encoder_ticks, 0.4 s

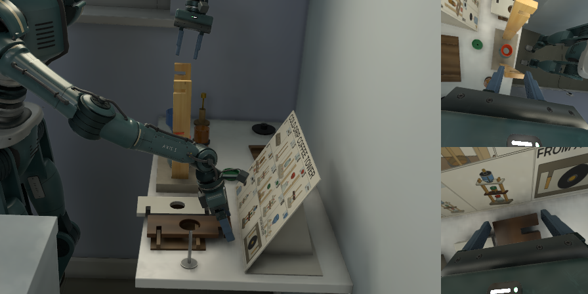R joints 62 15 -92 43 66 -44 28, 633 -150 32, 37 7 -93, 19 -98 0, 106. L joints 116 56 -114 97 125 -79 -47, 448 232 370, -11 -37 -92, -98 -11 16, 43. Torso joints 489. Base. Camera 709 -1516 890, -7 90 -42, 99 11 6
2751,2219,1006,2542,2794,1545,2362,106,3365,2688,751,3157,3469,1154,1512,43,489,0,0,2048

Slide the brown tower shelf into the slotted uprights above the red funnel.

2749,2224,1004,2552,2785,1550,2372,85,3365,2688,751,3157,3469,1154,1512,43,489,0,0,2048
